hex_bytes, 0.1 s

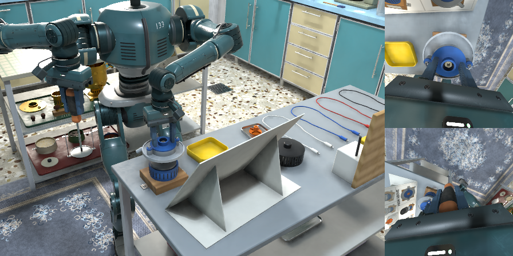R -309 497 920, 0 100 0, -94 0 34, 29. L -77 662 1022, 0 100 0, -91 0 -42, 49. Base. Camera 822, 1 51 86, 100 -2 0

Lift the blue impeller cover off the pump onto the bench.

800800800800800800FFF7FE8018057E8809801EAB800800800
